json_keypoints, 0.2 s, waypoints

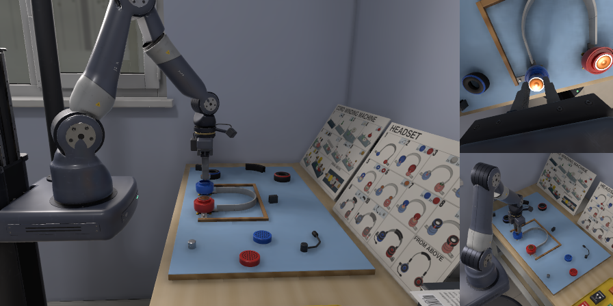R 376 168 83, 0 0 -100, 0 -100 0, 30. Base. Camera 396 -834 409, 6 97 -25, 100 -6 1
{"arm": {"points": [376.8, 167.8, 203.1, 376.5, 193.1, 83.1, 376.4, 143.0, 83.0]}, "base": [0.0, 0.0, 0.000]}

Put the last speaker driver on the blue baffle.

{"arm": {"points": [374.6, 167.7, 189.8, 374.6, 187.7, 69.8, 374.6, 147.5, 69.8]}, "base": [0.2, 0.6, 0.000]}
